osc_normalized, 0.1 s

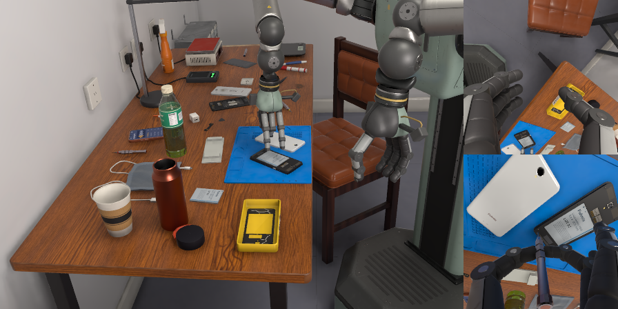R 447 -233 66, 11 -2 -99, 17 99 0, 5, tips 0 -13 129, 23 81 144, 0 10 131, -23 81 144. L 472 291 216, 18 0 -98, 98 -2 18, 52, tips 0 36 145, 23 -34 146, 0 -34 146, -23 -34 146. Base. Camera 1056 971 770, -33 -80 -49, -90 42 -8

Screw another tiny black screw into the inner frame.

[-0.006, 0.000, 0.001, 0.004, -0.015, 0.337, 1.00, 0.000, 0.000, 0.000, 0.000, 0.000, 0.000, 0.000, 0.000, 0.000, 0.000, 0.000, 0.000, 0.000, 0.000, 0.000, 0.000, 0.000, 0.000, 0.17, 0.000, 0.000, 0.000, 0.000, 0.000, 0.000, 0.000, 0.000, 0.000, 0.000, 0.000, 0.000, 0.000, 0.000, 0.000]
